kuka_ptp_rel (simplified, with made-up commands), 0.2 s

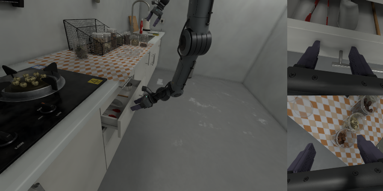R joints 6 124 -64 119 1 7 -130, 310 -567 511, 46 9 -88, 74 -58 33, 94. L joints -11 7 -66 38 52 3 -128, 227 151 67, 79 0 -61, 0 -100 0, 66. Torso joints 550. Base. Camera 63 803 584, 14 -83 -54, -97 -23 10

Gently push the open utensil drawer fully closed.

R: PTP_REL {A1 0.00, A2 -0.01, A3 -0.04, A4 0.05, A5 0.02, A6 -0.05, A7 -0.02}
L: PTP_REL {A1 3.03, A2 -0.80, A3 0.79, A4 -1.79, A5 -2.04, A6 -0.22, A7 0.14}
L: GRIP(65.9)
